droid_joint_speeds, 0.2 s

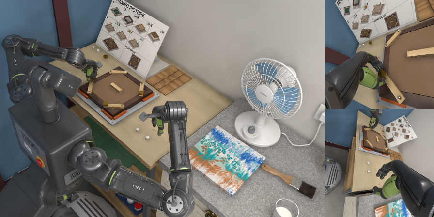R joints 101 76 -61 122 119 -84 -6, 331 -238 197, 0 -1 -100, 49 87 0, 31, tips 15 24 124, 23 70 125, 6 70 125, -10 41 66, -21 39 59. L joints 107 70 -97 134 63 -94 92, 408 295 65, 1 -1 -100, -87 -50 -1, 23, tips 15 -28 124, 24 -66 125, 6 -66 125, -10 -40 66, -21 -39 59. Torso joints 269. Base. Camera -358 -825 1191, 55 46 -70, 70 -71 8

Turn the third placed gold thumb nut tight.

[0.00, 0.00, 0.00, 0.00, 0.00, 0.00, 0.00, 0.68, 0.000, 0.000, 0.000, 0.000, 0.000, 0.000, 0.000, 0.000, 0.000, 0.000, 0.000, 0.000, 0.000, 0.000, 0.000, -0.05, -0.19, 0.03, -0.05, 0.04, -0.33, 0.49, 0.82, 0.000, 0.006, 0.000, -0.002, 0.007, 0.000, 0.000, 0.012, 0.000, 0.000, 0.000, 0.000, 0.000, 0.000, 0.000, 0.000, 0.000, 0.000, 0.00]
